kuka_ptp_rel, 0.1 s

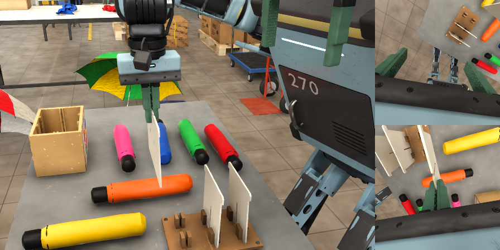R joints 138 19 -104 90 -68 84 -6, 510 -62 258, -2 1 -100, 96 -29 -2, 2. L joints 141 39 -71 107 121 -115 78, 393 180 430, 0 0 -100, 0 -100 0, 110. Torso joints 403. Base. Camera 784 550 548, -46 -78 -42, -87 50 1

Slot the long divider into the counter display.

R: PTP_REL {A1 -0.09, A2 2.90, A3 -0.22, A4 0.40, A5 -0.87, A6 0.53, A7 -2.34}
R: GRIP(0.0)
